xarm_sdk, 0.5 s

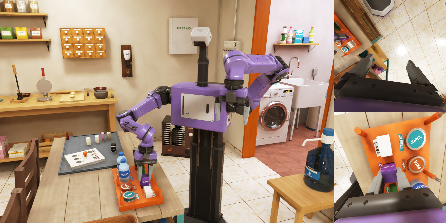R 560 -93 909, 11 0 -99, 67 -73 8, 35. L 520 274 1231, 0 0 -100, 0 100 0, 94. Base. Camera 1445 457 1534, -86 -42 -29, -44 90 0
right.set_servo_cartesian([560.1, -92.8, 908.6, 175.4, -4.5, 42.9])
right.set_gripper_position(317)
left.set_servo_cartesian([519.7, 273.7, 1230.9, 179.9, -0.1, 180.0])
left.set_gripper_position(850)
base.move(0.0, 0.0, 0.0)

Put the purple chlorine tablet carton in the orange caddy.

right.set_servo_cartesian([559.6, -93.4, 904.9, 175.4, -4.7, 42.9])
right.set_gripper_position(294)
left.set_servo_cartesian([519.5, 273.7, 1230.9, 179.9, -0.1, 180.0])
base.move(0.2, 0.0, 0.0)
